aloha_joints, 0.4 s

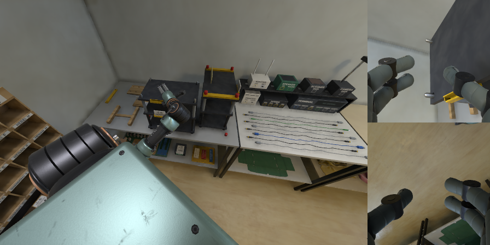R joints -40 12 130 0 -85 -70, 227 -302 883, 9 -15 -98, 21 97 -12, 36, tips 0 -27 145, 12 26 147, -12 26 147. L joints -1 21 124 -48 -85 74, 480 501 1189, 44 87 -22, 16 -32 -93, 33, tips 0 26 145, 12 -24 146, -12 -25 146. Torso joints 856. Base. Head 40 50. Camera 110 50 1613, 49 41 -77, 64 -77 0
[-0.018, 0.359, 2.162, -0.838, -1.480, 1.289, 0.26, 0.000, 0.026, 0.145, 0.012, -0.024, 0.146, -0.012, -0.025, 0.146, -0.700, 0.216, 2.272, 0.006, -1.487, -1.219, 0.28, 0.000, -0.027, 0.145, 0.012, 0.026, 0.147, -0.012, 0.026, 0.147, 0.856, 0.000, 0.000, 0.000, 0.698, 0.874]

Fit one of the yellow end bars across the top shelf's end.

[0.191, 0.677, 1.990, -0.317, -1.768, 1.439, 0.27, 0.000, 0.026, 0.145, 0.012, -0.025, 0.146, -0.012, -0.025, 0.146, -0.701, 0.219, 2.272, 0.008, -1.486, -1.216, 0.29, 0.000, -0.027, 0.145, 0.012, 0.026, 0.147, -0.012, 0.026, 0.147, 0.856, 0.000, 0.000, 0.000, 0.697, 0.874]
